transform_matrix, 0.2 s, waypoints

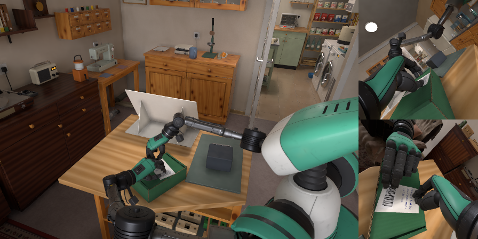R 636 9 90, 0 0 -100, 53 85 -1, 0, tips 12 42 122, 23 49 125, 5 51 126, -10 41 60, -22 40 55. L 558 51 96, -1 -75 -66, 14 65 -74, 12, tips 15 -33 124, 23 -60 126, 6 -60 126, -10 -40 66, -21 -39 59. Base. Camera -7 564 791, 59 -64 -49, -72 -69 3
right matrix: -0.846 0.534 -0.005 0.636 0.534 0.846 -0.004 0.009 0.002 -0.006 -1.000 0.090; gripper: 0.000; thumb: 0.012 0.042 0.122; index: 0.023 0.049 0.125; middle: 0.005 0.051 0.126; ring: -0.010 0.041 0.060; little: -0.022 0.040 0.055
left matrix: -0.990 0.139 -0.014 0.558 0.102 0.653 -0.750 0.051 -0.094 -0.744 -0.661 0.096; gripper: 0.012; thumb: 0.015 -0.033 0.124; index: 0.023 -0.060 0.126; middle: 0.006 -0.060 0.126; ring: -0.010 -0.040 0.066; little: -0.021 -0.039 0.059
base: 0.000 0.000 0.000

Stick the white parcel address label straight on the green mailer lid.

right matrix: -0.811 0.585 -0.005 0.631 0.585 0.811 -0.004 0.000 0.002 -0.006 -1.000 0.105; index: 0.023 0.048 0.125; middle: 0.005 0.050 0.125; ring: -0.010 0.041 0.059
left matrix: -0.990 0.139 -0.014 0.558 0.102 0.653 -0.750 0.051 -0.095 -0.744 -0.661 0.098; thumb: 0.015 -0.033 0.125; ring: -0.010 -0.040 0.065; little: -0.021 -0.039 0.060
